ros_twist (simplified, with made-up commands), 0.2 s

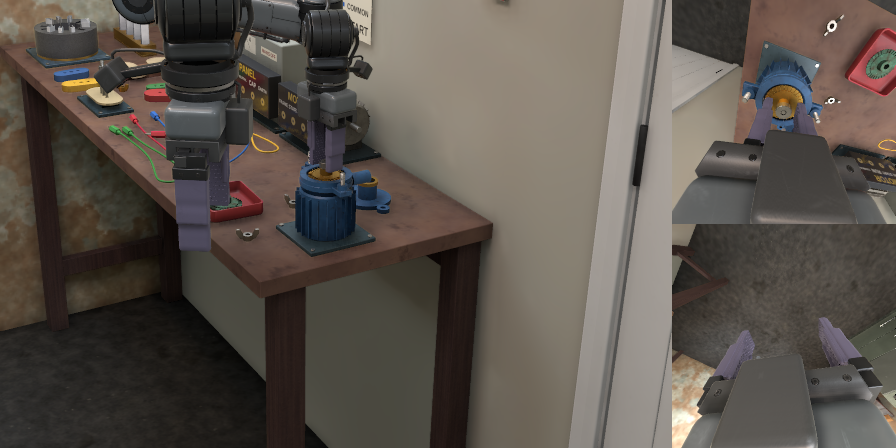R 363 -552 1175, 0 0 -100, 0 -100 0, 94. L 421 154 955, 0 0 -100, -68 73 0, 32. Base. Camera 557 -1520 1622, -6 90 -42, 100 8 1

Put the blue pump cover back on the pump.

right_twist: {linear: {x: 0.000, y: 0.000, z: 0.000}, angular: {x: 0.00, y: 0.00, z: 0.00}}
right_gripper: {position: 0.094}
left_twist: {linear: {x: 0.011, y: 0.009, z: 0.100}, angular: {x: 0.00, y: 0.00, z: 0.13}}
left_gripper: {position: 0.032}
cmd_vel: {linear: {x: 0.000, y: 0.000}, angular: {z: 0.00}}
